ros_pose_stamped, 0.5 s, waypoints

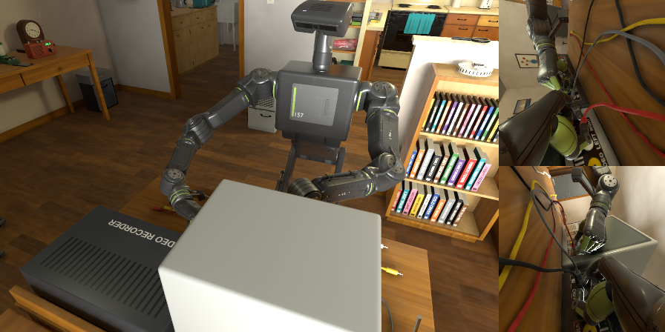R 700 -147 843, 71 31 -63, 2 89 46, 2, tips 21 34 107, 19 56 107, 6 45 62, -10 43 56, -22 42 51. L 689 -28 844, 72 1 -69, -1 100 0, 2, tips 20 -34 107, 19 -57 107, 6 -45 63, -10 -43 56, -22 -41 51. Base. Camera 1121 151 1453, -77 -30 -57, -36 93 0
right_pose: {position: {x: 0.7001, y: -0.1471, z: 0.8426}, orientation: {x: 0.103, y: 0.896, z: 0.216, w: 0.373}}
right_gripper: {position: 0.0016}
right_thumb: {thumb_x: 0.0207, thumb_y: 0.0341, thumb_z: 0.1068}
right_index: {index_x: 0.0191, index_y: 0.0565, index_z: 0.1071}
right_middle: {middle_x: 0.0065, middle_y: 0.0448, middle_z: 0.0624}
right_ring: {ring_x: -0.0099, ring_y: 0.0426, ring_z: 0.0558}
right_little: {little_x: -0.0222, little_y: 0.0420, little_z: 0.0508}
left_pose: {position: {x: 0.6891, y: -0.0277, z: 0.8436}, orientation: {x: -0.005, y: 0.920, z: 0.004, w: 0.392}}
left_gripper: {position: 0.0015}
left_thumb: {thumb_x: 0.0198, thumb_y: -0.0341, thumb_z: 0.1068}
left_index: {index_x: 0.0189, index_y: -0.0565, index_z: 0.1074}
left_middle: {middle_x: 0.0065, middle_y: -0.0448, middle_z: 0.0627}
left_ring: {ring_x: -0.0104, ring_y: -0.0432, ring_z: 0.0559}
left_little: {little_x: -0.0219, little_y: -0.0414, little_z: 0.0511}
base: {forward: 0.0000, left: 0.0000, turn_left: 0.000}

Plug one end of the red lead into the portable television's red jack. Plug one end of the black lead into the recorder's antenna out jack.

right_pose: {position: {x: 0.7081, y: -0.1471, z: 0.8437}, orientation: {x: 0.105, y: 0.896, z: 0.216, w: 0.375}}
right_gripper: {position: 0.0005}
right_thumb: {thumb_x: 0.0197, thumb_y: 0.0563, thumb_z: 0.0925}
right_index: {index_x: 0.0224, index_y: 0.0381, index_z: 0.0946}
right_middle: {middle_x: 0.0065, middle_y: 0.0445, middle_z: 0.0626}
right_ring: {ring_x: -0.0100, ring_y: 0.0427, ring_z: 0.0555}
right_little: {little_x: -0.0217, little_y: 0.0416, little_z: 0.0510}
left_pose: {position: {x: 0.6942, y: -0.0266, z: 0.8440}, orientation: {x: -0.006, y: 0.919, z: 0.004, w: 0.393}}
left_gripper: {position: 0.0000}
left_thumb: {thumb_x: 0.0205, thumb_y: -0.0555, thumb_z: 0.0925}
left_index: {index_x: 0.0231, index_y: -0.0378, index_z: 0.0938}
left_middle: {middle_x: 0.0065, middle_y: -0.0440, middle_z: 0.0633}
left_ring: {ring_x: -0.0105, ring_y: -0.0435, ring_z: 0.0557}
left_little: {little_x: -0.0213, little_y: -0.0410, little_z: 0.0513}
base: {forward: 0.0001, left: 0.0001, turn_left: 0.000}
